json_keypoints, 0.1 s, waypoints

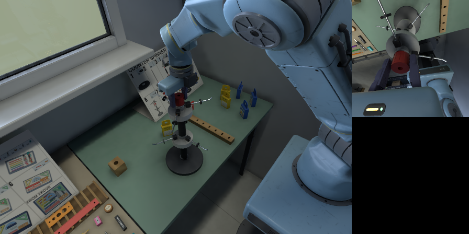R 491 100 332, 1 -1 -100, -6 -100 1, 41. Base. Camera 126 475 738, 54 -49 -69, -73 -68 -8
{"arm": {"points": [489.9, 100.4, 452.4, 492.3, 130.1, 332.2, 488.8, 69.2, 332.6]}, "base": [0.0, 0.0, 0.000]}

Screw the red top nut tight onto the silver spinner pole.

{"arm": {"points": [502.0, 101.8, 452.1, 485.2, 126.3, 331.9, 520.6, 76.5, 332.4]}, "base": [0.0, -0.5, 0.000]}
